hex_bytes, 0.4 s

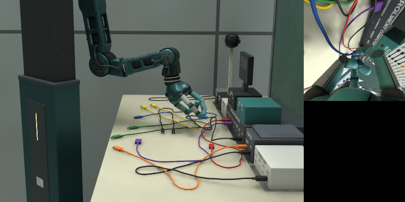R 173 407 1494, 64 65 -41, 55 -76 -34, 22, tips 0 30 106, 12 7 150, -12 7 150. Base. Camera 480, 0 23 97, 100 -1 0

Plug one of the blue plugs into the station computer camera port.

9DE90F93B850B774DBF47800800800800800800800800800800800800
